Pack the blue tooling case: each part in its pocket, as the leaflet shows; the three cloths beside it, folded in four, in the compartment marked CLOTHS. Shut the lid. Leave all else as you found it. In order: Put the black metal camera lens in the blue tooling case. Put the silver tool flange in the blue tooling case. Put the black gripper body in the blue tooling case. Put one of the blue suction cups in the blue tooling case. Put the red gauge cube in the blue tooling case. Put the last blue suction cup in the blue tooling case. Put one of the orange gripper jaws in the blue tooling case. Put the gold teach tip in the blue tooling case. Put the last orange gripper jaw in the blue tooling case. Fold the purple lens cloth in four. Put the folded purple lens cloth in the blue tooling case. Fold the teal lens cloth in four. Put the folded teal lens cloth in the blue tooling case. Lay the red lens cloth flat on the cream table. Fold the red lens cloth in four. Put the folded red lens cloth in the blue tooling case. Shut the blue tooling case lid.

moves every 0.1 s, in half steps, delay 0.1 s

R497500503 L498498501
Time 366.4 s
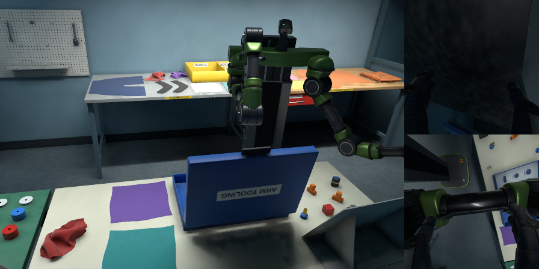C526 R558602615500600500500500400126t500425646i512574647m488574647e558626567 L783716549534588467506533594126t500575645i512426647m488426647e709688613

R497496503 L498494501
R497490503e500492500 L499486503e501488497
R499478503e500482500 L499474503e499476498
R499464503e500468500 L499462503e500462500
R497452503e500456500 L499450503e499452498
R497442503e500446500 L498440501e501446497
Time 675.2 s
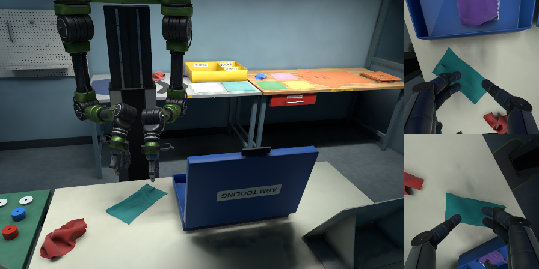C526 R419673519500600499530501595036t500473646i512526646m488527647e365637595 L455673509500600499503499400036t500527645i512474647m488474647e471637610

hold
hold
hold
R498498501 L498498501
R496498500 L496498500 B500501500
R494498501 L494498501 B500503500
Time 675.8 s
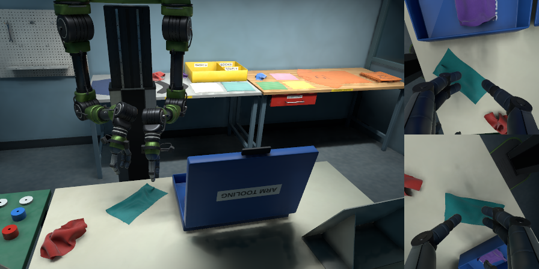C526 R419673520500600500531500595036t500473646i512526646m488527647e365637595 L455673509500600500501500400036t500527645i512474647m488474647e471637609

R491500500 L492500501 B500504500
R491500500 L492500501 B500504500
R488498499 L488500499 B500505500
R484498498 L484498498 B500507500
R482498499 L481498497 B500508500
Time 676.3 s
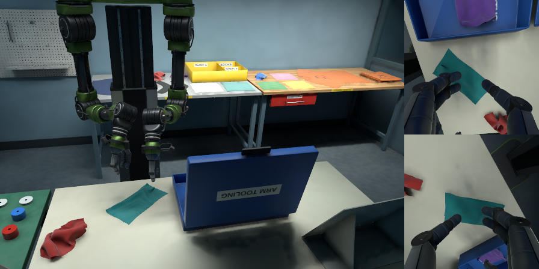C526 R420673520500600500531500595036t500473646i512526646m488527647e366637596 L455673509500600500501500400036t500527645i512474647m488474647e472637609

R481500497 L481498497 B500508500
R479500498 L479498496 B500509500
R477500497 L477498497 B500510500
R474498496 L474498496 B500511500
R472498497 L472500497 B500511500
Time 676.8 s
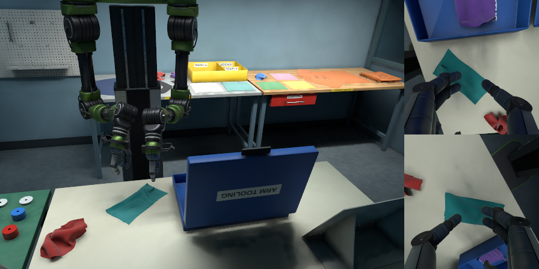C526 R420673520500600500531500595036t500473646i512526646m488527647e369637599 L456673509501600500501500400036t500527645i512474647m488474647e476636608

R470498496 L470500496 B499512500
R469500494 L469500494 B499513500
R467498495 L467498495 B500514500
R467498495 L467498495 B500514500
R464500494 L464500494 B500515500
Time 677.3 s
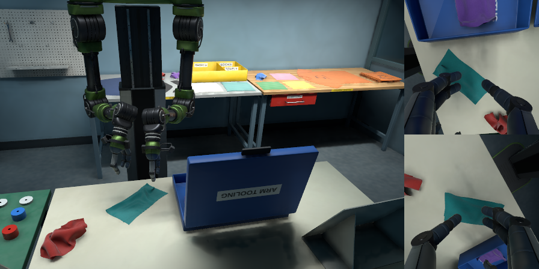C526 R420673520500600500531500595036t500473646i512526646m488527647e374637603 L456673509501600500501500400036t500527645i512474647m488474647e481636607

R464500492 L462498493 B500516500
R462498493 L462498493 B500516500
R462498493 L462498493 B500516500
R460498494 L460498494 B500517500
R457500493 L459498492 B500517500
